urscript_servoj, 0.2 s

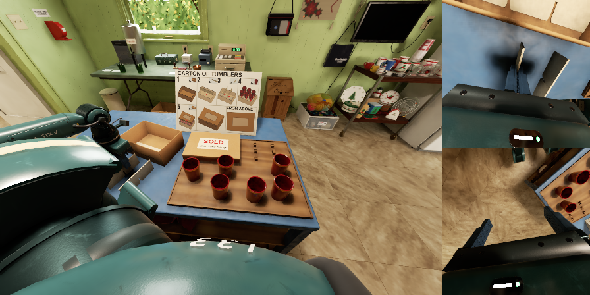R joints 121 48 -79 106 -58 115 -114, 360 -209 357, 0 0 -100, 0 100 0, 110. L joints 95 122 -104 114 -96 82 5, 196 559 43, 0 0 -100, 21 -98 0, 2. Torso joints 336. Base. Head 35 42. Camera 98 48 470, 61 42 -67, 57 -82 0
servoj([2.1108, 0.8429, -1.3846, 1.8414, -1.0209, 2.0096, -1.9820]) # right
rq_move(0) # right
servoj([1.6500, 2.1305, -1.8085, 1.9930, -1.6816, 1.4289, 0.0880]) # left
rq_move(251) # left
set_torso([0.336])
set_base([0.000, 0.000, 0.0000])
set_head([0.6079, 0.7400])

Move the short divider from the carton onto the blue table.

servoj([1.6477, 2.1289, -1.8180, 1.9908, -1.6849, 1.4175, 0.0885]) # left
rq_move(255) # left
